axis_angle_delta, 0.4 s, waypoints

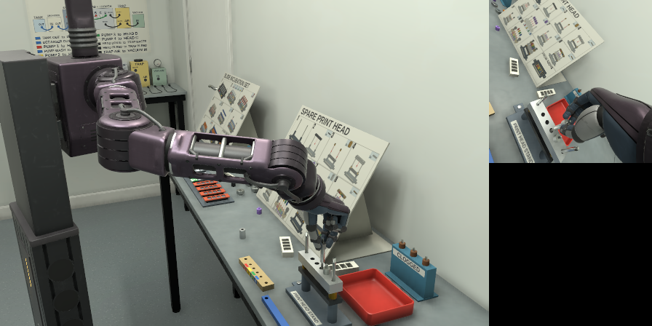R 241 -630 147, 4 -3 -100, 99 13 3, 6, tips 13 30 104, 20 50 104, 5 47 106, -8 37 47, -18 35 43. Base. Camera -289 -1178 559, 53 79 -33, 82 -57 -3

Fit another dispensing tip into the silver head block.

position: 0.1 0.0 -0.6; rotation: 0.89 0.45 -0.08 0.3; gripper: 0.0; thumb: -0.2 0.8 -0.3; index: 0.0 0.0 0.0; middle: -0.1 -0.7 -0.3; ring: 0.0 -0.1 0.1; little: 0.1 -0.1 0.2
base: 0.0 0.0 0.0
